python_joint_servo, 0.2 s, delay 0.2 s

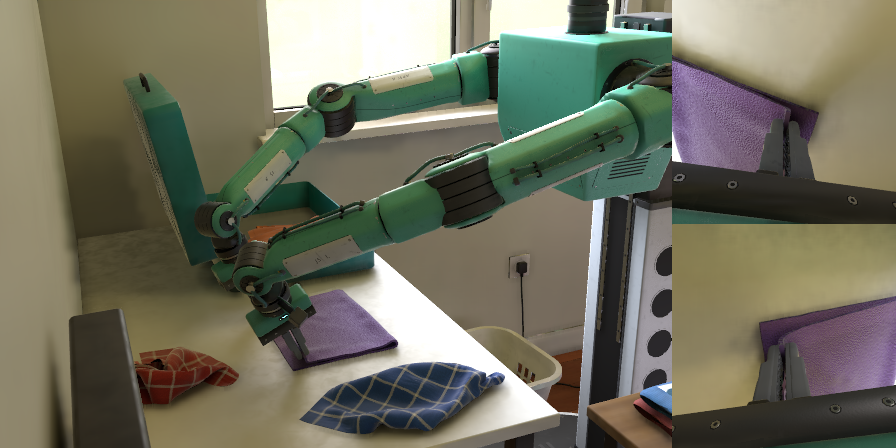R joints 83 14 -122 45 -60 81 107, 689 -190 793, -36 1 -93, -92 -13 36, 5. L joints 78 4 -112 40 121 -80 -57, 676 39 791, -38 -17 -91, 92 2 -38, 3. Torso joints 656. Base. Camera 1011 1218 1460, -31 -89 -33, -94 35 -4
right.servo_j([1.451, 0.242, -2.123, 0.782, -1.042, 1.412, 1.873])
right.gripper.move(0.005)
left.servo_j([1.369, 0.069, -1.953, 0.694, 2.118, -1.392, -0.996])
left.gripper.move(0.003)
torso.move(0.656)
base.move(0.000, 0.000, 0.000)

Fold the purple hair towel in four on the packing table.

right.servo_j([1.444, 0.226, -2.120, 0.744, -1.036, 1.439, 1.848])
right.gripper.move(0.034)
left.servo_j([1.368, 0.060, -1.951, 0.674, 2.117, -1.399, -1.004])
left.gripper.move(0.034)
